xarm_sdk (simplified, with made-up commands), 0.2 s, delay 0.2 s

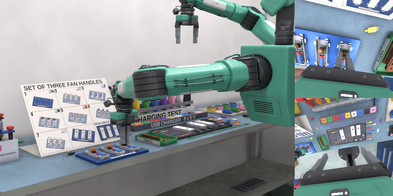R 536 36 1235, 0 0 -100, 0 -100 0, 110. L 467 480 840, 0 0 -100, 1 -100 0, 11. Base. Camera -766 1495 1255, 73 -67 -15, -68 -73 0
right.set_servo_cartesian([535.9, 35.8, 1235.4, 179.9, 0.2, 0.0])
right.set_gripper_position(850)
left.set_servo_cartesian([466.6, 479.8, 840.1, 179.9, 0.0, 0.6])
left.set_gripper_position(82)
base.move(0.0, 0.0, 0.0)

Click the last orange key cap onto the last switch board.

right.set_servo_cartesian([536.1, 35.7, 1235.4, 179.9, 0.1, 0.0])
left.set_servo_cartesian([467.0, 480.1, 840.7, 179.9, 0.0, 0.6])
left.set_gripper_position(198)
base.move(0.1, 0.0, 0.0)
